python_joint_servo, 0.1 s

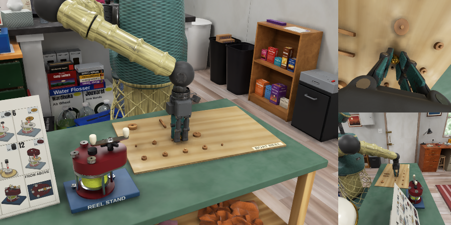R joints 107 12 62 102 -78 -63 -25, 655 129 29, 0 0 -100, 95 31 0, 19. Torso joints 550. Camera 1755 49 631, -91 3 -42, 3 100 2
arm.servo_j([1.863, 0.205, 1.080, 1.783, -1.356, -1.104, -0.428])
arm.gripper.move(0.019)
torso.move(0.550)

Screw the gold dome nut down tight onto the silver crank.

arm.servo_j([1.885, 0.215, 1.096, 1.787, -1.333, -1.124, -0.462])
arm.gripper.move(0.009)
